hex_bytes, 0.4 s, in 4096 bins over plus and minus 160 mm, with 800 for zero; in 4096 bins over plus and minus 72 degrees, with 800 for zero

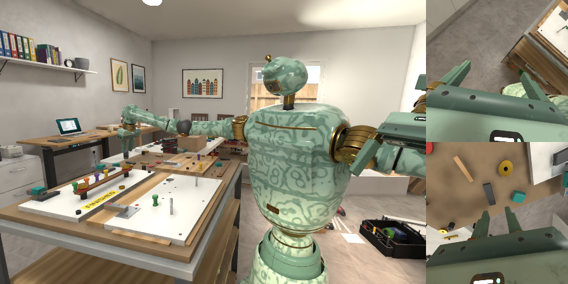R -465 273 1102, -20 97 11, -46 0 -89, 35. L 294 122 323, -57 81 -15, -24 1 97, 110. Base. Camera 376, 0 20 98, 100 -2 0

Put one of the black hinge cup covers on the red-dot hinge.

7D27829BF8047E580FAF3800800800800800800000800800800
